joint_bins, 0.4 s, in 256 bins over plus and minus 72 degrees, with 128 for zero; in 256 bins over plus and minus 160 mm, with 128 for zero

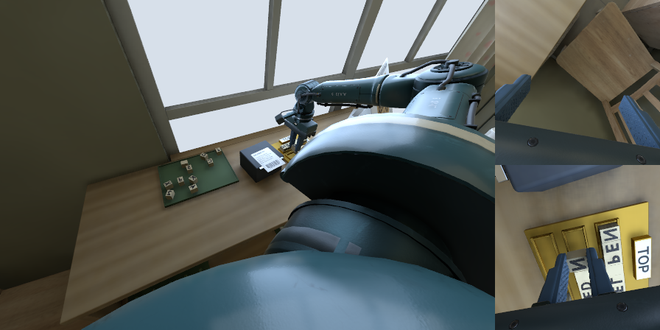R joints 66 99 -86 90 -86 70 -81, 301 -603 842, 0 0 -100, 95 -32 0, 23. L joints 105 29 -93 72 102 -98 44, 549 172 1050, 0 0 -100, 0 100 0, 110. Torso joints 361. Base. Head -50 45. Camera 82 -62 1291, 46 -54 -71, -76 -65 0

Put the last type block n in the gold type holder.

127 127 127 127 127 126 130 0 128 128 128 128 128 128 128 255 128 128 128 128 128 128
